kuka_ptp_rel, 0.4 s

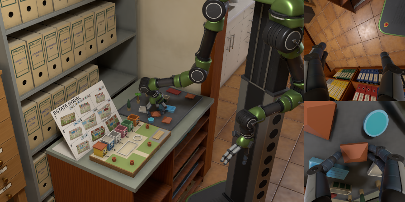R joints 47 3 70 -23 -106 -26, 260 -495 803, -3 -10 -99, 94 -33 0, 65, tips 0 -41 145, 12 41 147, -12 40 147. L joints -3 -41 125 0 -99 3, 235 216 923, 43 0 -90, -90 1 -43, 126, tips 0 75 145, 12 -74 147, -12 -74 147. Torso joints 792. Base. Camera 1261 1211 2095, -42 -74 -52, -87 49 0

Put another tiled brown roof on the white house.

R: GRIP(40.3)
R: SET_thumb({thumb_x 0.0, thumb_y 14.5, thumb_z -2.1})
R: SET_index({index_x 0.0, index_y -12.3, index_z -1.3})
R: SET_middle({middle_x 0.0, middle_y -12.9, middle_z -1.2})
